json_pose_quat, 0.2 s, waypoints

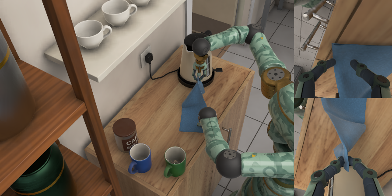R 265 -378 154, 0 0 -100, 96 -29 0, 0, tips 0 -2 98, 0 7 99. L 276 -220 26, -15 -38 -91, 93 -36 0, 18, tips 0 15 96, 0 -14 96. Camera 586 568 1130, -7 -67 -74, -98 18 -8
{"right": {"position": [0.265, -0.378, 0.154], "rotation": [0.001, -0.803, -0.596, 0.001], "gripper": 0.000, "thumb": [0.000, -0.002, 0.098], "index": [0.000, 0.007, 0.099]}, "left": {"position": [0.276, -0.220, 0.026], "rotation": [0.117, 0.806, 0.555, -0.171], "gripper": 0.018, "thumb": [0.000, 0.015, 0.096], "index": [0.000, -0.014, 0.096]}}

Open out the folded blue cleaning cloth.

{"right": {"position": [0.266, -0.378, 0.154], "rotation": [0.001, -0.803, -0.596, -0.003], "thumb": [0.000, 0.015, 0.088], "index": [0.000, -0.020, 0.082]}, "left": {"position": [0.275, -0.222, 0.010], "rotation": [0.113, 0.805, 0.558, -0.166], "thumb": [0.000, 0.014, 0.096], "index": [0.000, -0.015, 0.097]}}
